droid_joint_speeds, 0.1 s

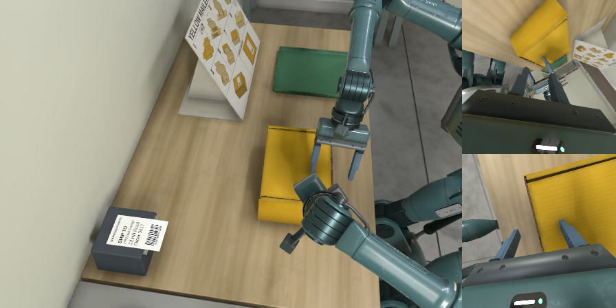R joints 110 9 -108 101 -77 52 -3, 397 101 88, 8 34 -94, 100 1 9, 80. L joints 72 72 -58 97 -49 82 67, 436 262 185, 1 -77 -64, 65 -48 59, 40. Torso joints 290. Base. Camera 504 871 909, 12 -69 -72, -99 -17 0

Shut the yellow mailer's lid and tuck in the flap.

[0.28, 0.22, 0.31, 0.08, 0.34, 0.36, -0.14, 0.28, -0.49, 0.61, 0.17, 0.24, -0.08, -1.22, -0.81, 0.69, 0.001, 0.000, 0.000, 0.00]
